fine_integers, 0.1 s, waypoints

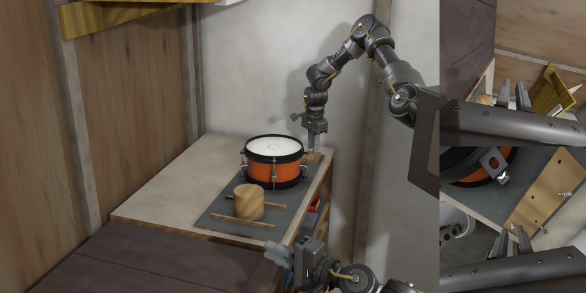R 91 -732 73, 0 0 -100, 8 -100 0, 20. L 618 -35 189, 51 -86 -2, 1 -1 100, 14. Camera 1016 764 821, -31 -87 -39, -94 35 -3
9148,-73151,7334,31368,1198,-24,2030,61796,-3546,18942,15459,4216,4122,1356

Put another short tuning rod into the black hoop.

9141,-73151,6334,31365,1175,-21,2030,61782,-3538,18896,15496,4249,4169,1356
